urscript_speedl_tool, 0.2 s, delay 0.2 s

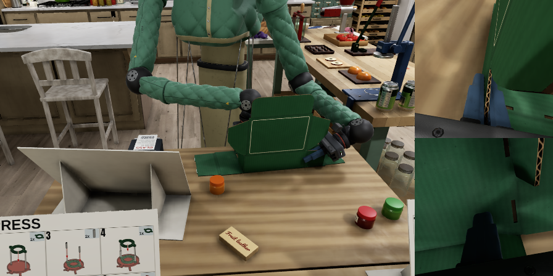R 145 644 1039, 0 100 0, -99 0 -16, 0. L 347 624 947, -88 46 -11, -15 -6 99, 3. Base. Camera 1449, -1 49 87, 100 2 0

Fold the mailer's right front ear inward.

speedl(in_tool([-0.002, 0.001, -0.004, 0.00, 0.00, 0.00]), a=5) # right
rq_move(255) # right
speedl(in_tool([0.000, 0.000, 0.000, 0.00, 0.00, 0.00]), a=5) # left
rq_move(255) # left
set_base([0.000, 0.000, 0.00])
